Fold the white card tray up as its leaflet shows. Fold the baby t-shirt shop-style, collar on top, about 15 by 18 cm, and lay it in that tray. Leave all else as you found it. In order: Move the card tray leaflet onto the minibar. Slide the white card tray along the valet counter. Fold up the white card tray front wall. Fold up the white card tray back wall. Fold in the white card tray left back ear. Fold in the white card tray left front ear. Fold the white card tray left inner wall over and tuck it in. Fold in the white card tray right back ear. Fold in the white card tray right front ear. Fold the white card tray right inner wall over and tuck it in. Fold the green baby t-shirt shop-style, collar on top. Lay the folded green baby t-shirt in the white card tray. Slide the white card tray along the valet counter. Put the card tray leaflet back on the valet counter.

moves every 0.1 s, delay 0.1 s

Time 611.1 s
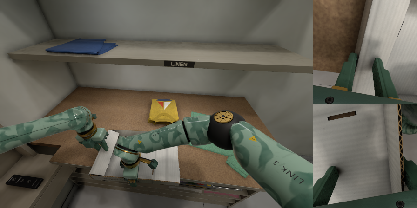C540 R475645299500600503499503400088e541560293 L437636321515599499599485494026e377566273 E506540

L498506501500500501500
hold
hold
hold
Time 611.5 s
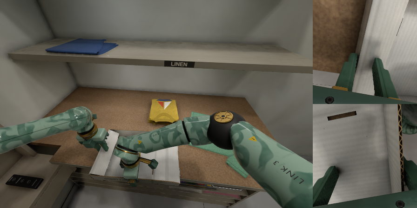C540 R476645299500600503499503400088e542560293 L437636321515599499599485494025e378566273 E506540

L498505501500500502497
L498506501500500503500
L498506501500500504496
L498507501500500504500
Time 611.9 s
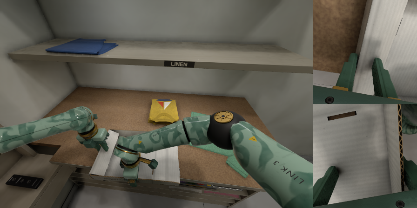C540 R476645299500600503499503400088e542560293 L437636321512599499599488494024e378566274 E506540

L498507501501500504505
L498508501501500504500
L498508501500500504504
L498508501500499504500
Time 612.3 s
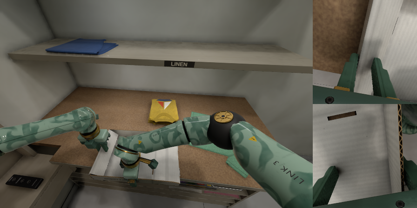C540 R476645299500600503499503400088e542560293 L436637321506600500600494494021e380567275 E506540

L499508501500500504500
L499508501500500503500
L499508501500500503500
hold
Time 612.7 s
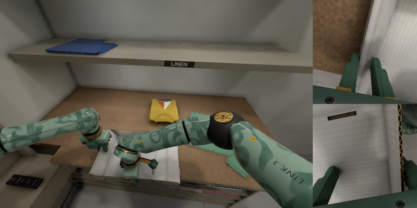C540 R476645299500600503499503400088e542560293 L436638321502600500600498494020e381567277 E506540

L499507501
L499506500500500501500
hold
hold
